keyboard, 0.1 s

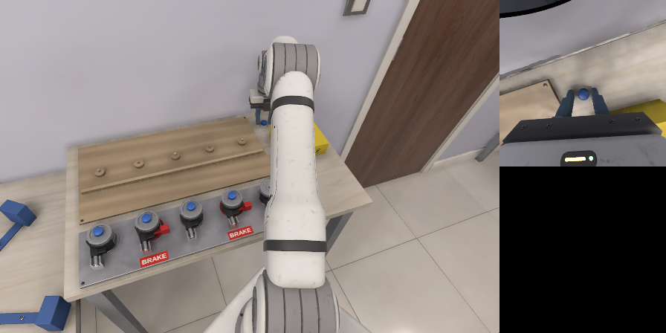R 96 699 813, 1 100 0, 99 -1 13, 33. Base. Camera 1594, 5 76 65, 100 -6 0

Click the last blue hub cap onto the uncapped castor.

> x23
